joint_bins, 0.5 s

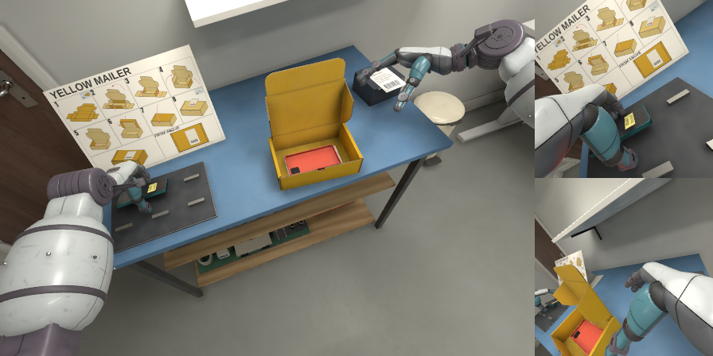R joints 56 34 -22 73 91 -59 9, 843 -222 935, -11 82 -56, 99 13 0, 119, tips 21 -14 152, 30 129 154, 5 130 154. L joints 65 45 -41 64 52 -50 8, 878 498 812, 1 0 -100, -100 0 -1, 84, tips 21 -6 154, 30 -110 154, 6 -110 154. Torso joints 498. Base. Camera 377 206 1426, 55 -8 -83, -33 -94 -12

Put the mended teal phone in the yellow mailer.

128 128 128 128 128 128 128 255 128 128 128 128 128 128 128 128 128 128 129 128 130 128 126 129 175 128 128 128 128 128 128 128 128 129 128 128 128 128
